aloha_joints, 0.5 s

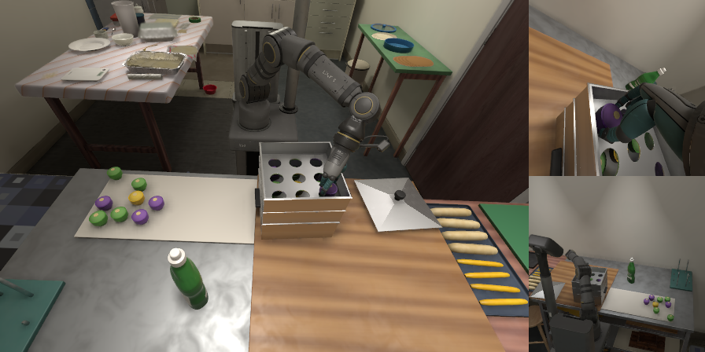R joints -25 33 16 72 -47 73 91, 538 220 1070, 0 0 -100, 77 -64 0, 28, tips 13 11 104, 13 65 105, 5 38 54. Torso joints 581. Base. Camera 959 38 1554, -69 2 -73, -2 100 4
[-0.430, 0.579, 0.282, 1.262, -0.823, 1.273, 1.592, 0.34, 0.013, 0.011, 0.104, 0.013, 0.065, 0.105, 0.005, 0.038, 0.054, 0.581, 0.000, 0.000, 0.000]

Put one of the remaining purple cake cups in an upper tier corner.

[-0.432, 0.587, 0.276, 1.291, -0.830, 1.245, 1.617, 0.16, 0.013, 0.018, 0.104, 0.014, 0.057, 0.104, 0.005, 0.038, 0.054, 0.581, 0.000, 0.000, 0.000]
